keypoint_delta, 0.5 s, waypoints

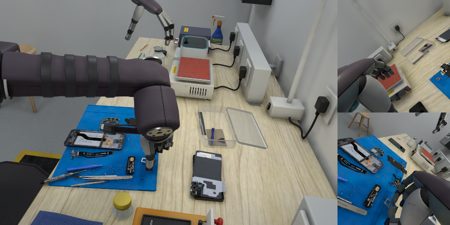R -16 487 531, 1 100 2, 1 -2 100, 1, tips 17 29 121, 17 53 123, 7 36 72, -9 34 63, -23 34 56. L -52 301 929, 0 100 0, -99 0 11, 114, tips 15 24 137, 21 -109 141, 4 -109 140, -13 -110 136, -28 -111 118. Camera 513, 4 53 84, 100 -7 0

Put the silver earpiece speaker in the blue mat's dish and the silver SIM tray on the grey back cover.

R554486495493499506510499492t500503499i501496498m500500500r500499500l500500500 L500500500500500500500500500
